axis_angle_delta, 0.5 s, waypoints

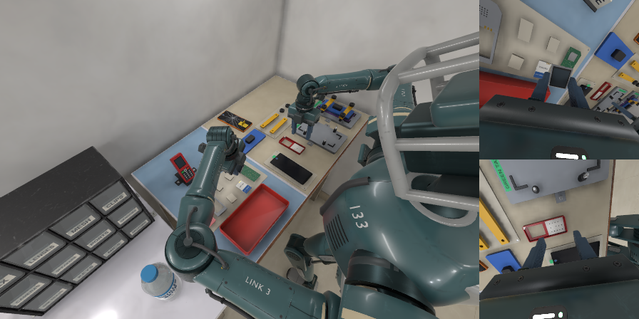R 299 -388 91, -13 5 -99, -96 25 14, 54. L 450 -115 99, -8 -31 -95, 2 -95 31, 36. Base. Camera 233 295 715, 29 -56 -78, -89 -45 0

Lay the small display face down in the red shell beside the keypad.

right position: 0.9 6.0 1.9; rotation: 0.98 0.07 -0.20 22.0; gripper: 5.9
left position: -5.4 -0.4 6.1; rotation: -0.91 0.29 0.29 34.2; gripper: 3.4
base: 0.0 0.0 0.0
